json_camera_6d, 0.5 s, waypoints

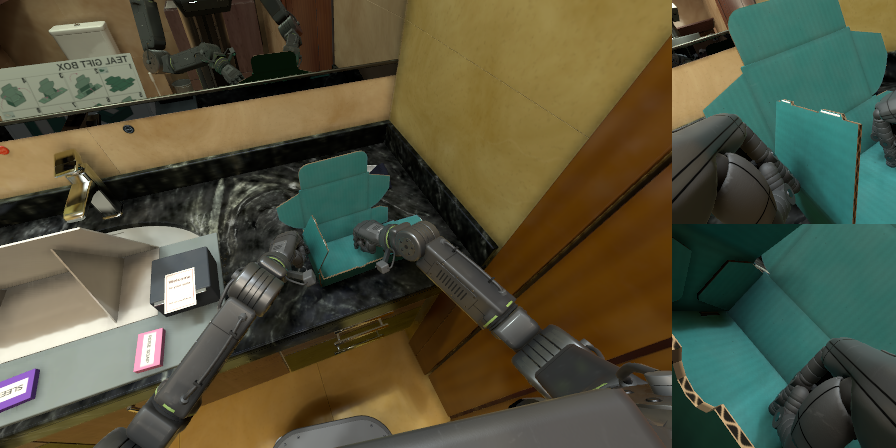R 58 60 757, -21 50 84, -65 -71 27, 0, tips 18 37 67, 14 42 105, 5 36 63, -9 34 56, -18 32 50. L -69 64 662, 38 28 88, 15 92 -35, 0, tips 18 -37 68, 14 -40 105, 5 -37 62, -8 -34 56, -19 -32 50. Base. Head -10 51. Camera 638, 0 -63 -78
{"right": {"position": [0.058, 0.060, 0.757], "rotation": [-0.731, 0.487, -0.477, -0.649, -0.713, 0.267], "gripper": 0.000, "thumb": [0.018, 0.037, 0.067], "index": [0.014, 0.042, 0.105], "middle": [0.005, 0.036, 0.063], "ring": [-0.009, 0.034, 0.056], "little": [-0.018, 0.032, 0.050]}, "left": {"position": [-0.069, 0.064, 0.662], "rotation": [0.914, -0.266, -0.305, 0.151, 0.923, -0.353], "gripper": 0.000, "thumb": [0.018, -0.037, 0.068], "index": [0.014, -0.040, 0.105], "middle": [0.005, -0.037, 0.062], "ring": [-0.008, -0.034, 0.056], "little": [-0.019, -0.032, 0.050]}, "base": [0.000, 0.000, 0.000], "head": [-0.175, 0.891]}

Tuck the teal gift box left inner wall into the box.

{"right": {"position": [0.058, 0.067, 0.765], "rotation": [-0.732, 0.486, -0.478, -0.652, -0.704, 0.282], "gripper": 0.000, "thumb": [0.018, 0.037, 0.067], "index": [0.013, 0.049, 0.106], "middle": [0.005, 0.036, 0.063], "ring": [-0.009, 0.034, 0.056], "little": [-0.018, 0.032, 0.050]}, "left": {"position": [-0.051, 0.052, 0.652], "rotation": [0.981, -0.137, -0.135, 0.121, 0.986, -0.118], "gripper": 0.000, "thumb": [0.018, -0.037, 0.068], "index": [0.014, -0.041, 0.105], "middle": [0.005, -0.037, 0.062], "ring": [-0.008, -0.033, 0.056], "little": [-0.019, -0.032, 0.050]}, "base": [0.000, 0.000, 0.000], "head": [-0.176, 0.891]}
